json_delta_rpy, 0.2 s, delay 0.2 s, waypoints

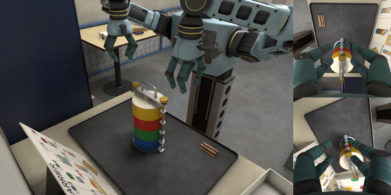R 461 -81 342, 0 0 -100, -95 31 0, 38, tips 19 -27 131, 19 28 131, -19 27 131, -19 -27 131. L 460 212 344, 0 0 -100, 100 0 0, 38, tips 19 27 131, 19 -27 131, -19 -27 131, -19 27 131. Base. Camera 891 513 629, -57 -61 -55, -73 69 0

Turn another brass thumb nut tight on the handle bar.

{"right": {"position": {"x": -1.4, "y": -1.3, "z": 0.1}, "rotation": {"roll": 0.0, "pitch": -0.1, "yaw": 0.5}, "thumb": {"thumb_x": 0.0, "thumb_y": 0.2, "thumb_z": 0.0}, "index": {"index_x": 0.0, "index_y": 0.1, "index_z": 0.1}, "middle": {"middle_x": 0.0, "middle_y": -0.1, "middle_z": 0.1}, "ring": {"ring_x": 0.0, "ring_y": -0.2, "ring_z": 0.0}}, "left": {"position": {"x": -1.0, "y": 0.1, "z": 0.3}, "rotation": {"roll": -0.2, "pitch": 0.0, "yaw": -0.2}, "thumb": {"thumb_x": 0.0, "thumb_y": 1.3, "thumb_z": 0.1}, "index": {"index_x": 0.0, "index_y": 0.0, "index_z": -0.1}, "middle": {"middle_x": 0.0, "middle_y": -0.1, "middle_z": -0.1}, "ring": {"ring_x": 0.0, "ring_y": -0.8, "ring_z": -0.2}}, "base": {"forward": -0.4, "left": -0.1, "turn_left": 0.0}}
